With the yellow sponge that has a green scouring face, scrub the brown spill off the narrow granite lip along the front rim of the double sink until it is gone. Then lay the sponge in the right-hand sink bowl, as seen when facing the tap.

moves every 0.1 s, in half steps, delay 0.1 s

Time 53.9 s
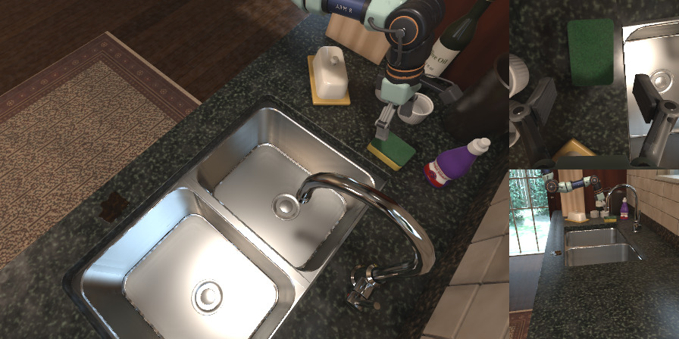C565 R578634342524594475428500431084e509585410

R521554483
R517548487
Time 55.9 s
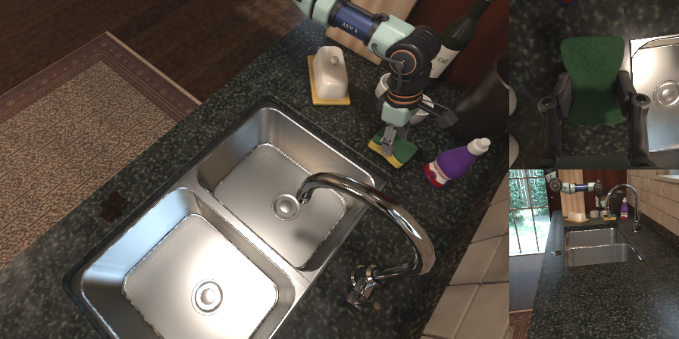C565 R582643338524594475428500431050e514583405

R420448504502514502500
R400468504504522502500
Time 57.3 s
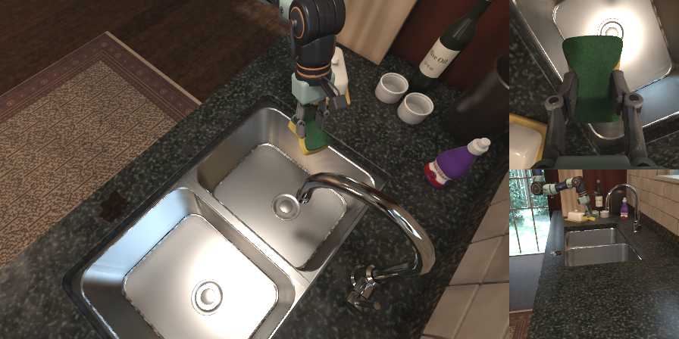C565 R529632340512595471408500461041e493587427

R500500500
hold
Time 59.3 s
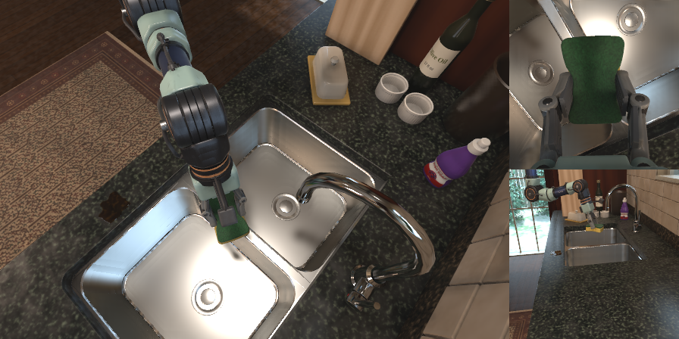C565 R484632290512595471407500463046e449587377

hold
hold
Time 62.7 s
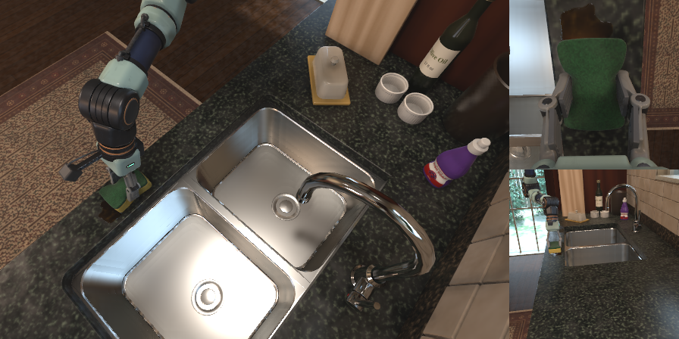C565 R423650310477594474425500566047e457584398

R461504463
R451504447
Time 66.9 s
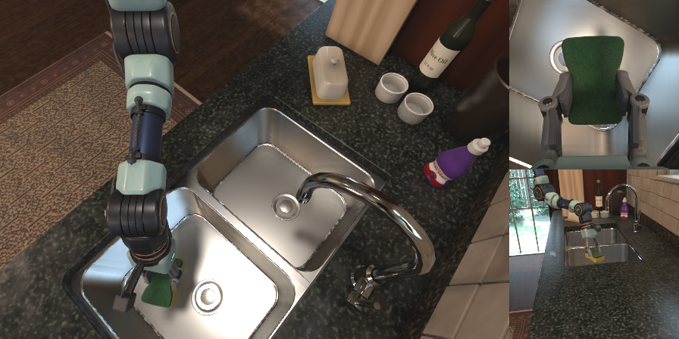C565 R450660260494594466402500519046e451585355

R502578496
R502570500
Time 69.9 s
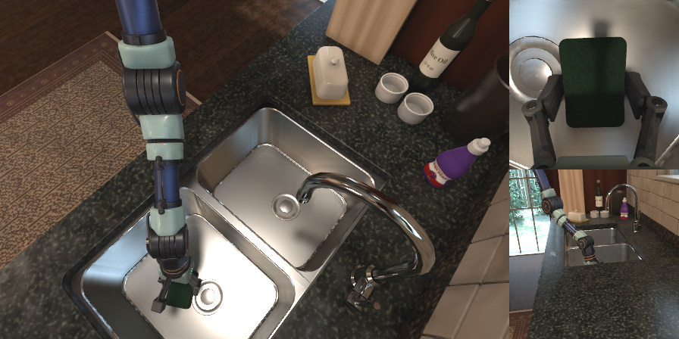C565 R450703259494594465402500518080e451603341

hold
R500496500
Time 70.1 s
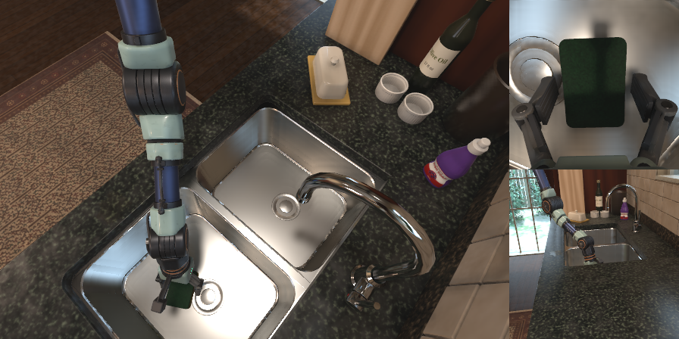C565 R450703259494594465402500518080e451603341

R500480500
R500460500
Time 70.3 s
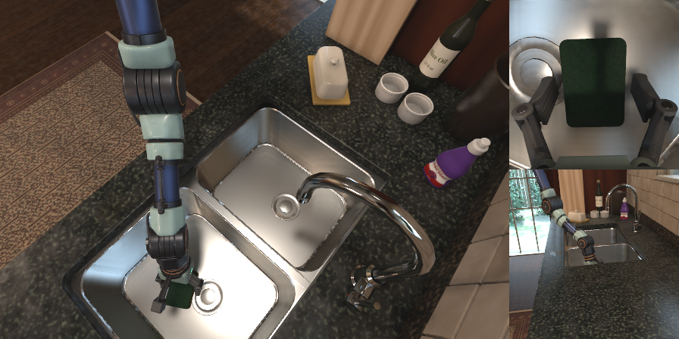C565 R450702259494594465402500518080e451603341

R500438502
R500420502502500498500
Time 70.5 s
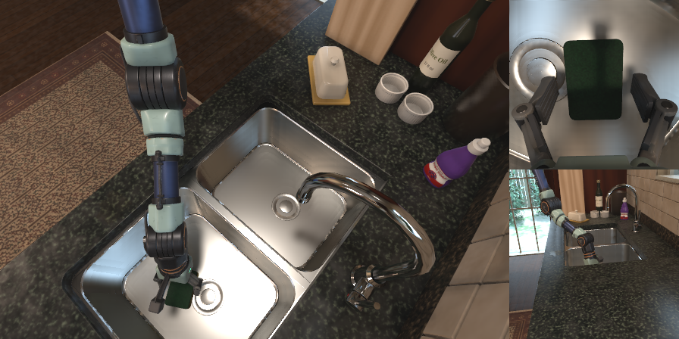C565 R450695259494594465402500518080e451605347

R502406504
R500396502
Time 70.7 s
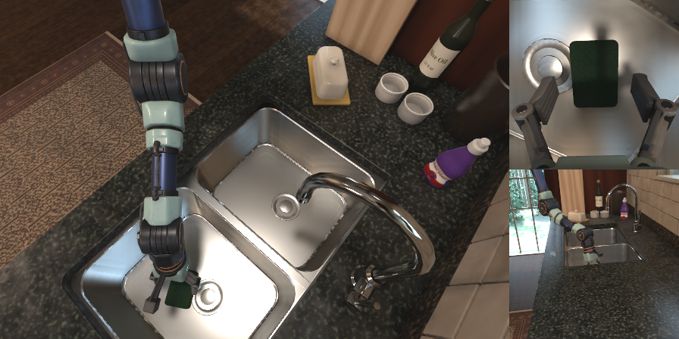C565 R450688260495594466402501518080e451606350

R500392504
R500396504
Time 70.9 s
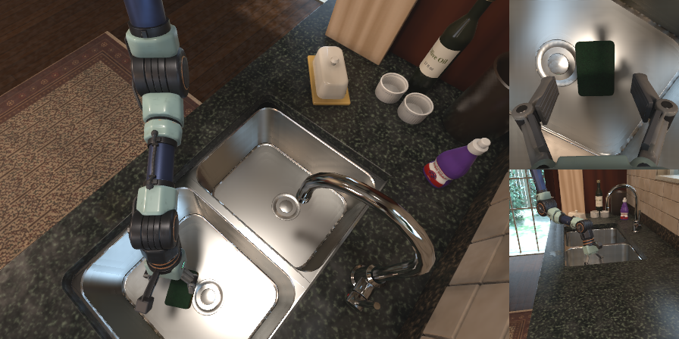C565 R450675260495594466402501518080e451607356

R502400506500500502500
R502408506
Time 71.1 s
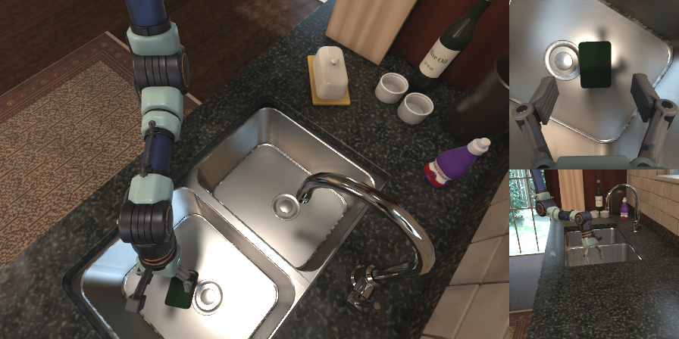C565 R450664261495594465402501518080e451608357

R502416508
R502424508
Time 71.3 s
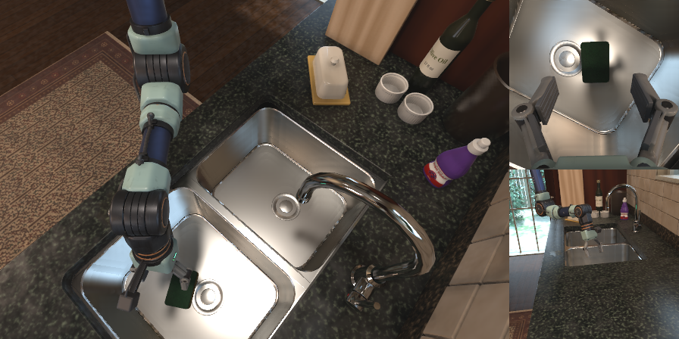C565 R450657261494593465402500518080e451608358

R502436508
R500446506
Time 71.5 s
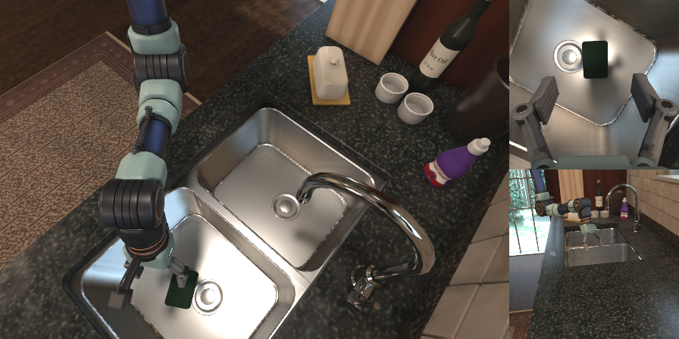C565 R451649262494593465402500518080e451608358

R500468502
R500488500
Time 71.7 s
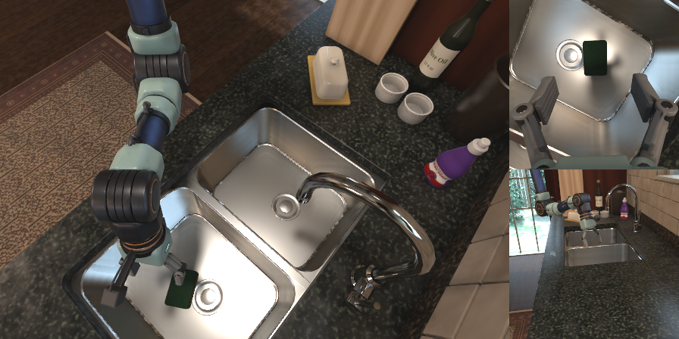C565 R451644263494594465402500518080e451608358

hold
hold
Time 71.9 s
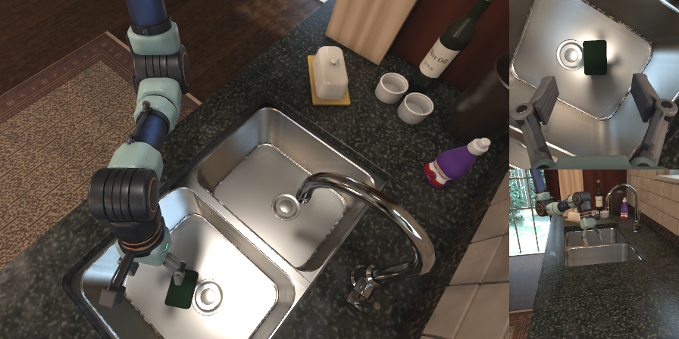C565 R451644263494594465402500518080e451608357

hold
hold
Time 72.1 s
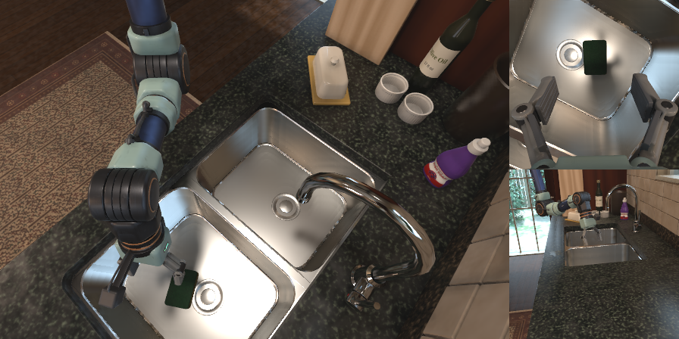C565 R451644263494594465402500518080e451608357

hold
hold
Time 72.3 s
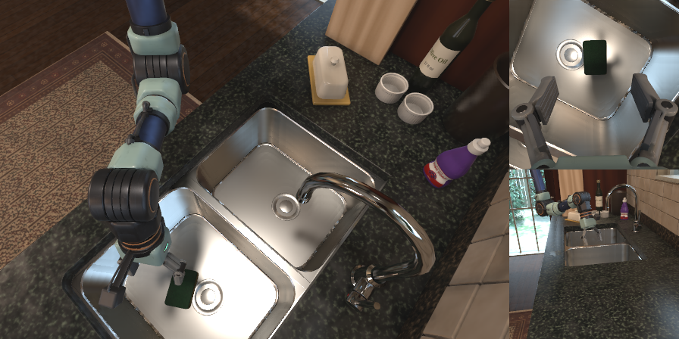C565 R451644263494594466402500518080e451608357

hold
hold
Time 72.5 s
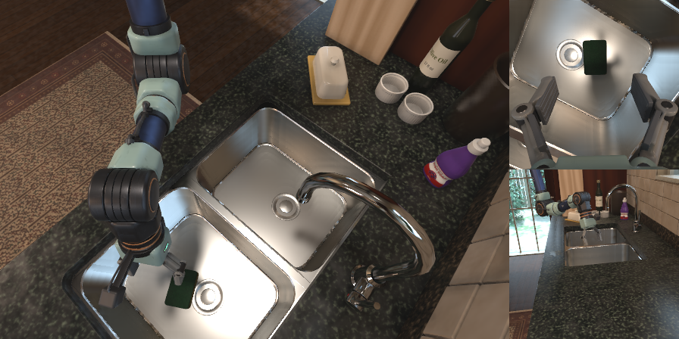C565 R451644263494594466402500518080e451608357

hold
hold
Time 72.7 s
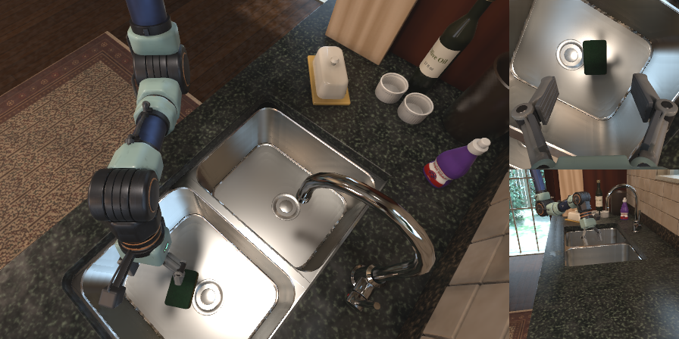C565 R451644263494594466402500518080e451608357

hold
hold
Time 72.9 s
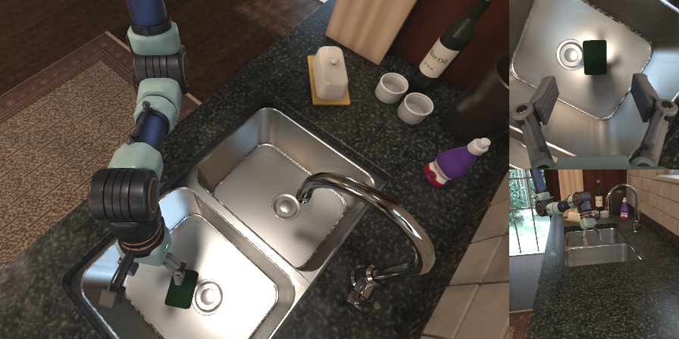C565 R451644263494594466402500518080e451608357

hold
hold
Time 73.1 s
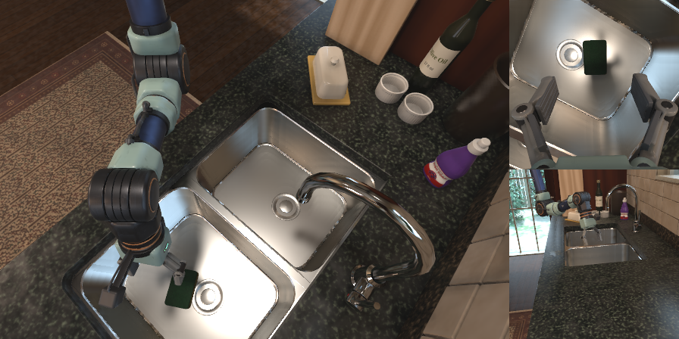C565 R451644263494594466402500518080e451608357

done
